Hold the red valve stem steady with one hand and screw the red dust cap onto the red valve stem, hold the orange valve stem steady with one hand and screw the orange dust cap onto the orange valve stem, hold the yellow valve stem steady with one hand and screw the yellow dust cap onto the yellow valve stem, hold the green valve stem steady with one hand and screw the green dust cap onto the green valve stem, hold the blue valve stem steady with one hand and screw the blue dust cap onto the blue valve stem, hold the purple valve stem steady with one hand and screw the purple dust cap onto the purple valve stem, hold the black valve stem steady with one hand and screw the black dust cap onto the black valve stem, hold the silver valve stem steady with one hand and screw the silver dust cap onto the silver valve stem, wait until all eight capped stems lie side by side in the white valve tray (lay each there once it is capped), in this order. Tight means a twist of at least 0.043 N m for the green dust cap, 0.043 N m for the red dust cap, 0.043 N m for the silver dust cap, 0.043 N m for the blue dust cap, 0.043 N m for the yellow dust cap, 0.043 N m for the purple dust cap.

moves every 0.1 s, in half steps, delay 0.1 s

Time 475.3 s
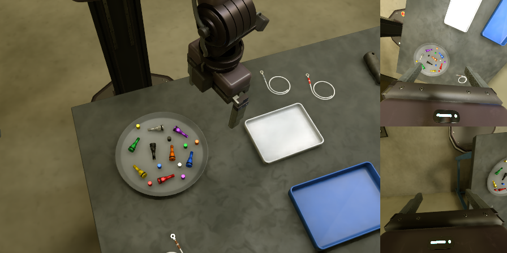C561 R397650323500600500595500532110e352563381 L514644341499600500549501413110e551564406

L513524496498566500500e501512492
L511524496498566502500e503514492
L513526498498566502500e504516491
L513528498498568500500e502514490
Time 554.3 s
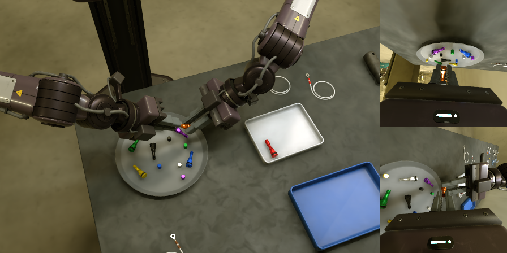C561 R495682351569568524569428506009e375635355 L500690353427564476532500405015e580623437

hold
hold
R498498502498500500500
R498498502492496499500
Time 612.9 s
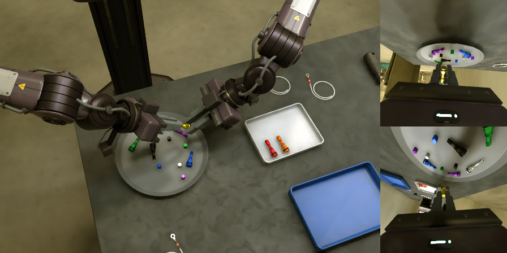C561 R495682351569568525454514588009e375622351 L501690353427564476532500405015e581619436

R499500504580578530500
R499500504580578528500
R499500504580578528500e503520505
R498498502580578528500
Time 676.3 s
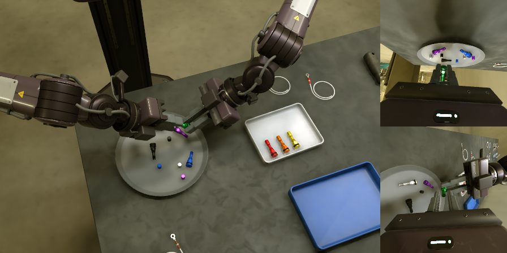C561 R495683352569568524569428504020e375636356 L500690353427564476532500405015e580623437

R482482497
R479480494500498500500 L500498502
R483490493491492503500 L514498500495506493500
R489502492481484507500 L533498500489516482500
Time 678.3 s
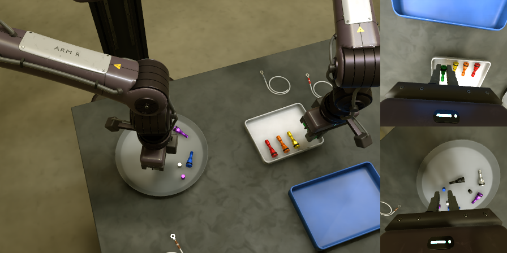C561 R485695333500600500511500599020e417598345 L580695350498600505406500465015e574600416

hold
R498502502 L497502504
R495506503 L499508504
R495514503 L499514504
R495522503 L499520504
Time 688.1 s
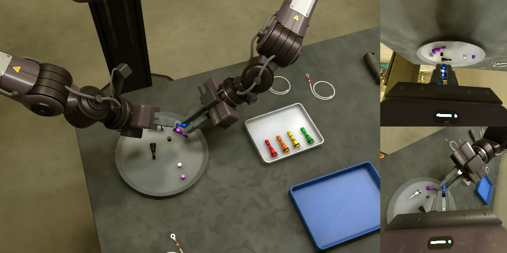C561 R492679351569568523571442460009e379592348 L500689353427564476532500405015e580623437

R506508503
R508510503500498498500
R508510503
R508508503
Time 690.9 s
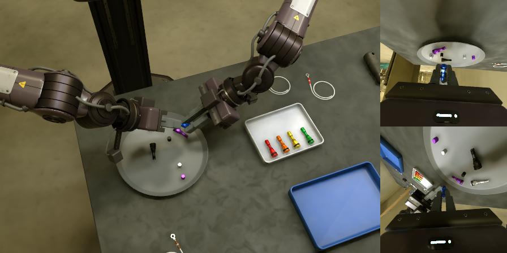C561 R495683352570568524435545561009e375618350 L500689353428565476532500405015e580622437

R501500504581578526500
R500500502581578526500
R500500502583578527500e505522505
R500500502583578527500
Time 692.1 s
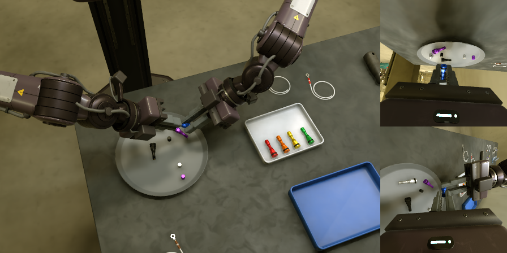C561 R495683352570567524569427505009e375633355 L500689353428565476532500405015e580622437

hold
R502500502500500500514
R502500502500500500508
hold
hold
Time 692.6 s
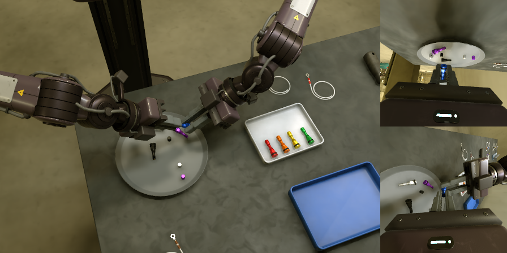C561 R495683352570568524569428504016e375633355 L500689353427564476532500405015e580622437

R498500502492494497500
R498498502464466487500
R498498502435436478500e500474488
R498496502421424474500
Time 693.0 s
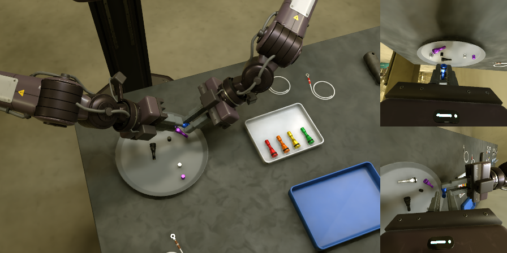C561 R496683352570567524561426530017e375630354 L500689353427564476532500405015e580623437

R498496502420422472500
R498498502420422472500
R498498502419422474500
R498498502417422473500e504472491
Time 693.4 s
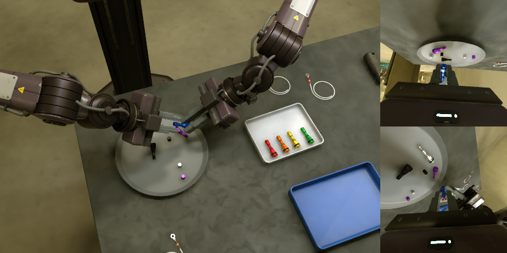C561 R495683352570567524509458590017e374625352 L500689353427564476532500405015e580623437

R498498502420422472500
R498498502420422472500
R498498502417422473500
R498498502417422473500e506472491
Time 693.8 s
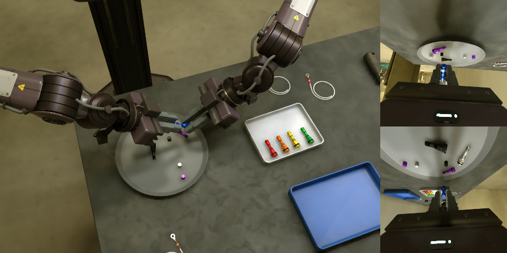C561 R495683352570567524450522584017e374620351 L500689353427564476532500405015e580622437

R498498502420422472500
R498498502420422472500
R496498501419422474500
R498498502419422474500e507470493
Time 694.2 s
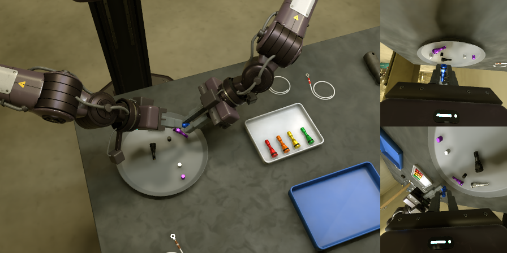C561 R495683352570568524429569514017e375614349 L500689353427564476532500405015e580622437

R498498502420422472500
R498498502420422472500
R498498502420422472500
R498498502420422472500e511472494
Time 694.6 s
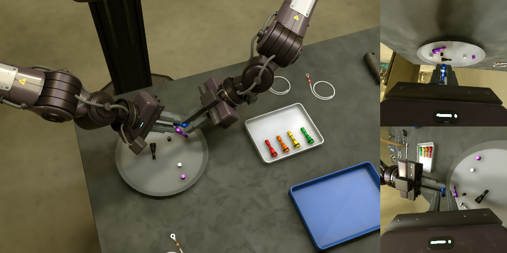C561 R495682352570567524461564434017e376608348 L500689353427564476532500405015e580622437

R500498502418422471500
R500498502417422473500
R498498502419422474500
R498498502420422472500e517466495
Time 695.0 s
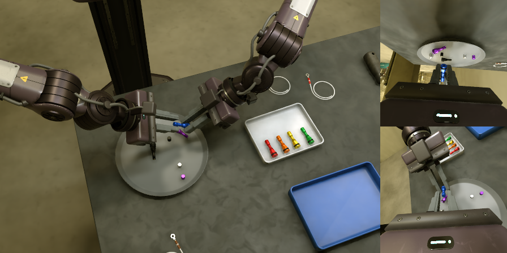C561 R495682352569568524523511403017e378602347 L500689353427564476532500405015e580623437

R498500502425428475483
R498500500454456484500
hold
R498498502498498500500
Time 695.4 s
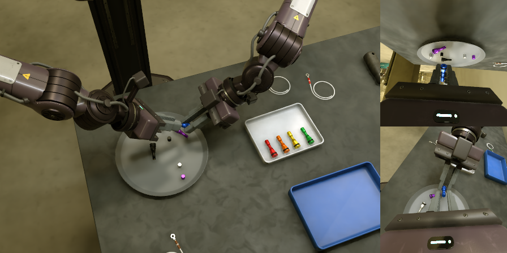C561 R495683352570567524558466426010e380597347 L500689353427564476532500405015e580622437

hold
hold
R500498502506506501500
R500498502534534512500
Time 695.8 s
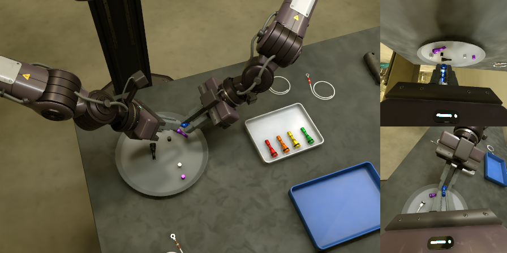C561 R495682352570568524558467426009e380597347 L500689353427564476532500405015e580622437

R498498502565564522500
R498498502579576526500
R498500502581578526500
R500500502581578526500
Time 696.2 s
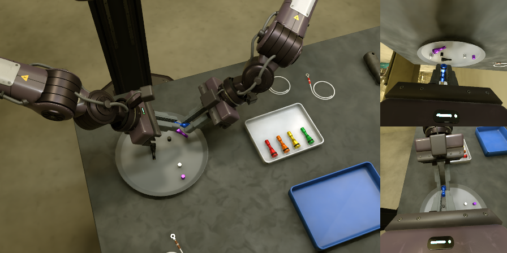C561 R495682352569568524517518403009e378604347 L500689353427564476532500405015e580622437

R500498502581578526500e496526501
R500498502580578528500
R500498502580578528500
R498498502581578526500
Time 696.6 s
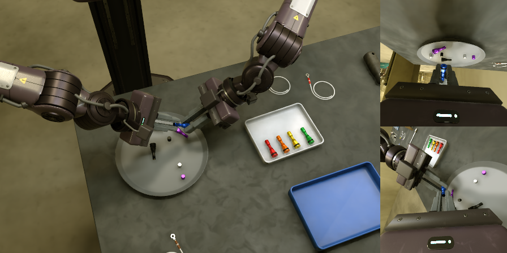C561 R495682352569568524456567440009e376610348 L500689353427564476532500405015e580622437

R498500502581578526500
R498500502580578528500e502522502
R500498502580578528500
R500498502580578528500
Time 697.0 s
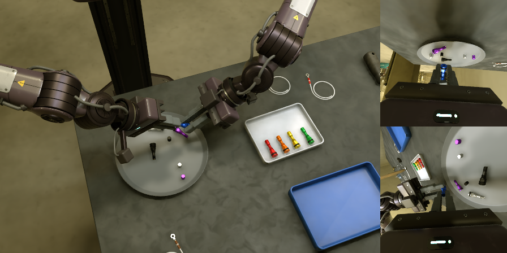C561 R495682352570568524428566522009e374616350 L500689353427564476532500405015e580622437

R498500502581578526500
R498500502581578526500e501522504
R498500502580578528500
R500498502580578528500
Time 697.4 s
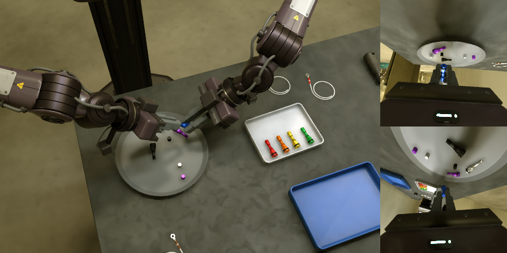C561 R495682352570568524455516588009e374621351 L500689353427564476532500405015e580622437

R500498502581576526500
R500500502581578526500
R498500502581578526500e503520505
R498498502581578526500
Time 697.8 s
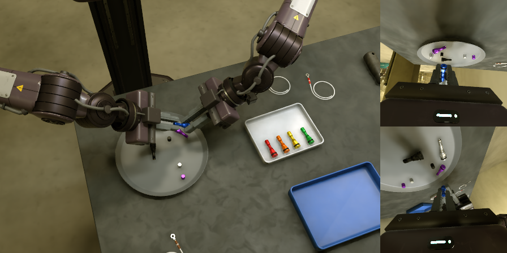C561 R495683352570568524515454588009e374627353 L500689353427564476532500405015e580622437

R498498502583578527500
R500498502583578527500
R500500502575572525514
R499498504546544516508
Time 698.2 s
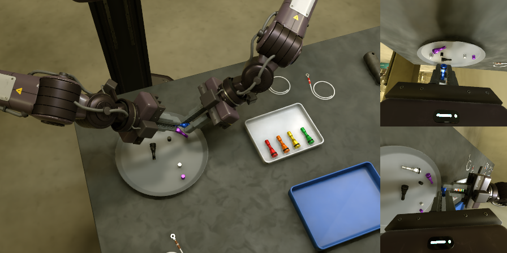C561 R495683352570568524564426523009e374632355 L500689353428564476532500405015e580623437

R497498504515514505500
Re500494498
hold
hold
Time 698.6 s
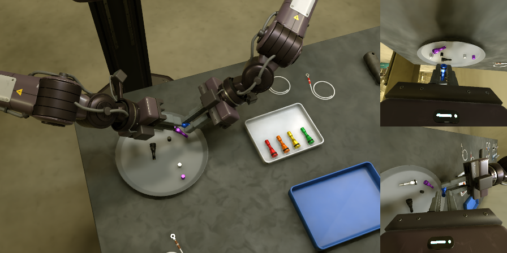C561 R495682352570568524569428504017e374632355 L500689353427564476532500405015e580622437

R500500500494494497500
R500498500466468488500
R500498502435438478500
R497498504421424474500
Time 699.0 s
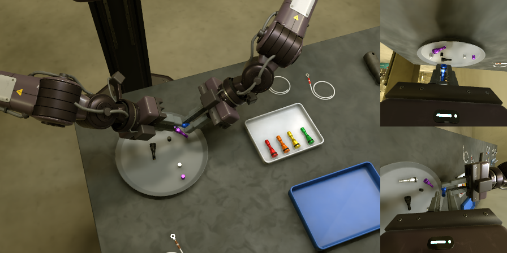C561 R495683352570568524561426530017e374630354 L500689353427564476532500405015e580622437

R498498502420422472500e500474490
R498498502418422471500
R498498502417422473500
R498500502419422474500
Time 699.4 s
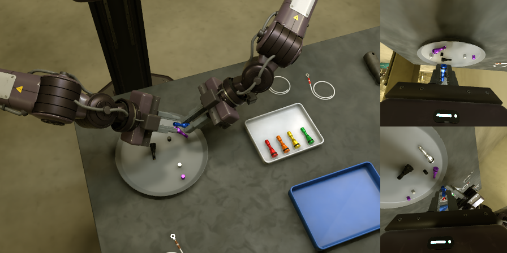C561 R495682352570567524509459591017e374625352 L500689353427564476532500405015e580622437

R500500502420422472500e508474489
R498500502419422474500
R498498502419422474500
R500498502420422472500
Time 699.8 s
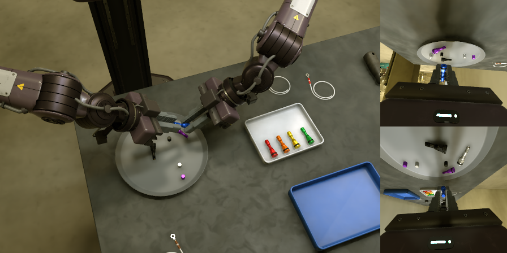C561 R495683352569568524450521584017e374619350 L500689353427564476532500405015e580622437

R500498502418422471500
R498498502418422471500e505472493
R498498502420422472500
R498498502419422474500
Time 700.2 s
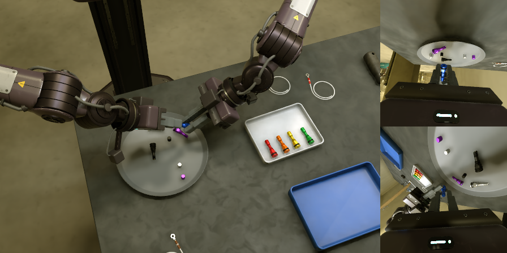C561 R495683352570567524429569514017e375614349 L500689353427564476532500405015e580622437

R500498502419422474500
R500498502420422472500
R498500502420422472500e512470492
R498500502418422471500
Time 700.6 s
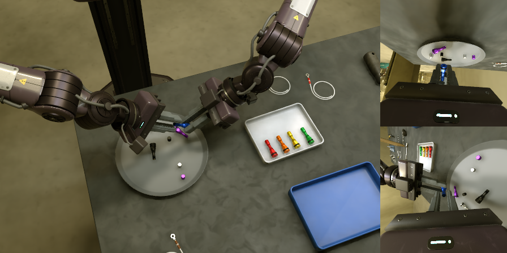C561 R495683352570567524461564434017e376608348 L500689353427564476532500405015e580623437

R500498502418422471500
R498498502419422474500
R498498502419422474500
R500498502420422472500e517470495
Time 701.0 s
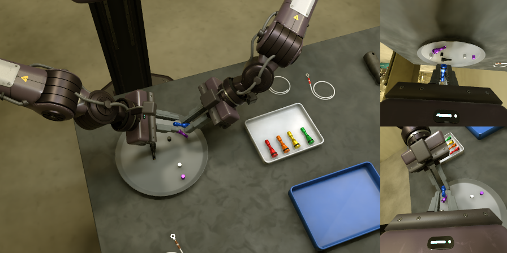C561 R495683352570568524523511403017e378602347 L500689353427564476532500405015e580623437

R498498502425428475483
R498498500454456484500
R500500502485484495500
R498500502498498500500
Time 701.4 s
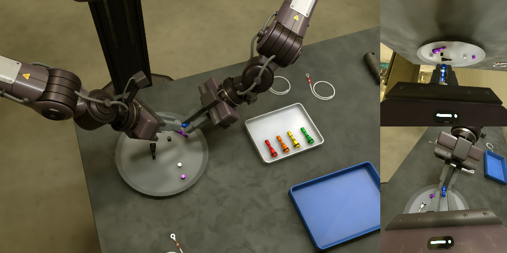C561 R495682352570567524558466426010e381598347 L500689353427564476532500405015e580622437

hold
hold
hold
hold
R500498502534534512500
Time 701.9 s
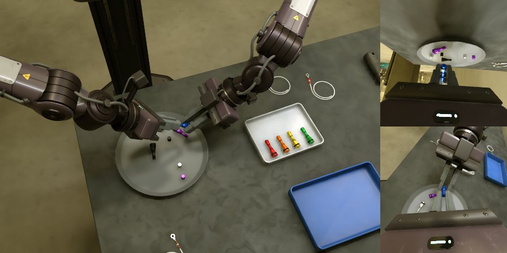C561 R495682352570567524558466426009e380598347 L500689353427564476532500405015e580622437

R500498502569566524500
R498500502581576526500
R498500502581578526500
R498500502580580528500e493524503
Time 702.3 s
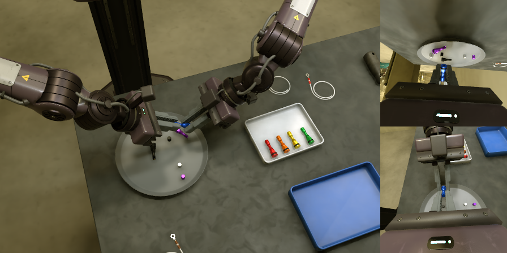C561 R495682352570567525517517403009e377604347 L500689353427564476532500405015e580622437

R500498502580578528500
R500498502581578526500
R500498502581578526500
R497500504581578526500
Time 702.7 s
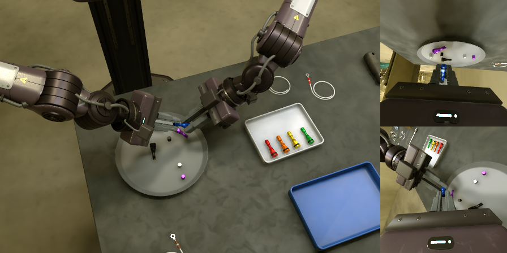C561 R495682352570568524456567440009e376610348 L500689353427564476532500405015e580622437

R498500502581578526500e497522504
R500500502580578528500
R500498502580576528500
R499498504581578526500
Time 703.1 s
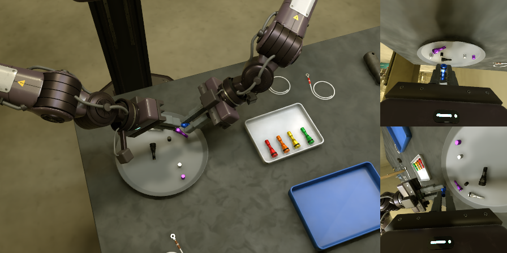C561 R495683352569568524428566522009e375616350 L500689353427564476532500405015e580622437

R499498504581578526500
R500498502581578526500e501522504
R500498502581578526500
R500498502583578527500
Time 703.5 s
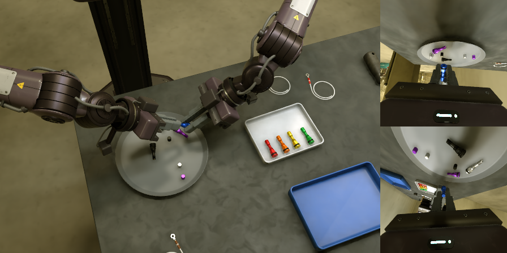C561 R495683352570568524454516588009e374621351 L500689353427564476532500405015e580622437

R500500502581578526500
R500500502581578526500e503520505
R498498502581578526500
R500498502581578526500
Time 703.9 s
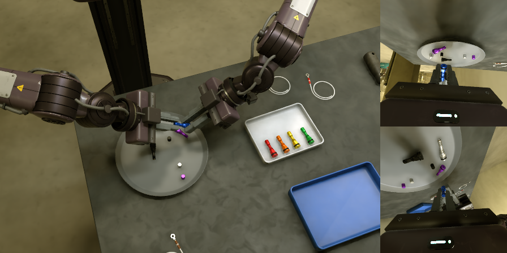C561 R495683352570568524515454588009e374627353 L500689353427564476532500405015e580622437

R500500502581578526500
R500500502581578526500
R498498502575572525514e505518505
R498498502546544514508
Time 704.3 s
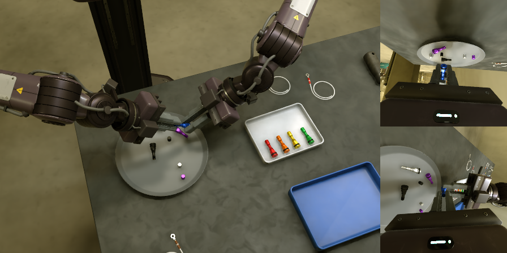C561 R495683352570568524564426523009e374632355 L500689353427564476532500405015e580622437

R500500502515514505500
hold
R500498502500500500500
R498498502
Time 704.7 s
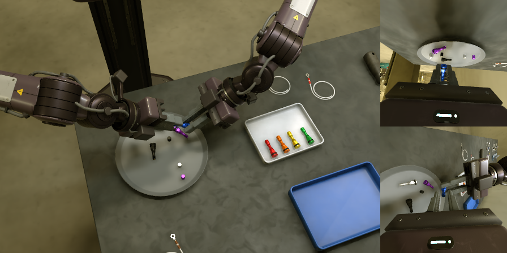C561 R495683352569568524569428504021e375632355 L500689353427564476532500405015e580622437

R498498502494494497500
R498498502466466488500
R498498502433436478500
R500498502421424474500
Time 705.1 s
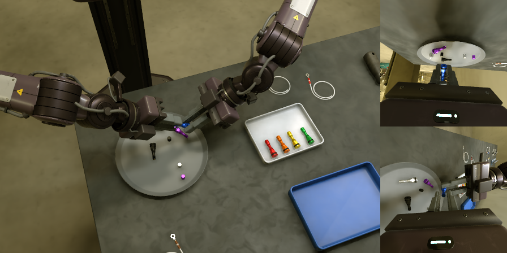C561 R495683352570568524561427530017e374630354 L500689353427564476532500405015e580622437

R500498502420422472500e500474490
R498498502420422472500
R498498502420422472500
R500500502420422472500
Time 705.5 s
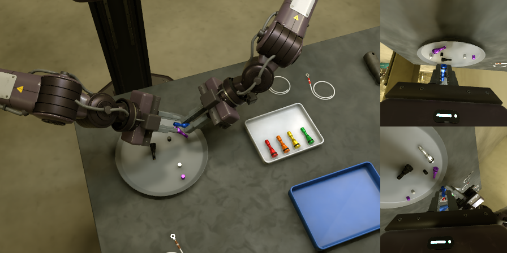C561 R495682352570567525509458590017e374625352 L500689353427564476532500405015e580622437

R498500502417422473500e504472491
R498498502417422473500
R498498500420422472500
R498500502420422472500
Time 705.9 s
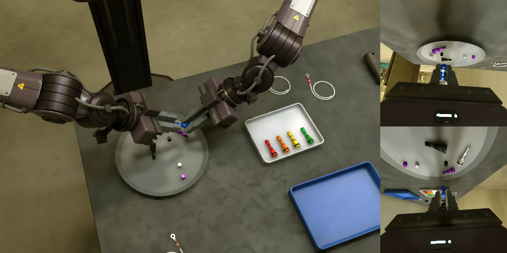C561 R495683352570568524450522584017e374620351 L500689353427564476532500405015e580622437

R498498502420422472500e508474491
R500498502420422472500
R500498502418422471500
R498498502418422471500
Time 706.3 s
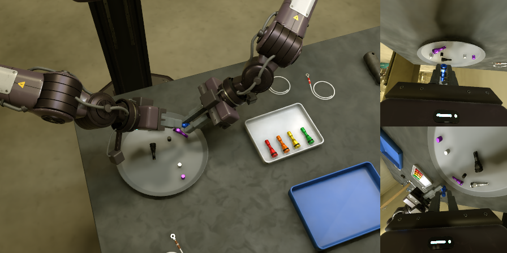C561 R495683352570567525429569514017e375614349 L500689353427564476532500405015e580622437

R498498502419422474500e512472492
R500500502419422474500
R500498502420422472500
R498498502420422472500e512472492
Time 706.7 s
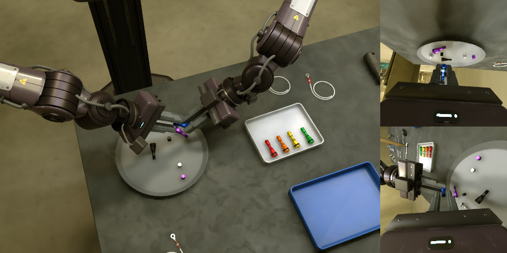C561 R495683352569568525461564434017e377608348 L500689353427564476532500405015e580622437

R498498502418422471500
R498498502420422472500
R500498502420422472500
R500500502420422472500e515472495
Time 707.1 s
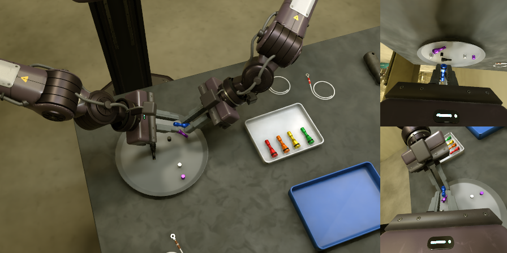C561 R495682352570567524523511403017e379602347 L500689353427564476532500405015e580623437

R498500502425428475483
R498498500454456484500
R498498502485486495500
hold
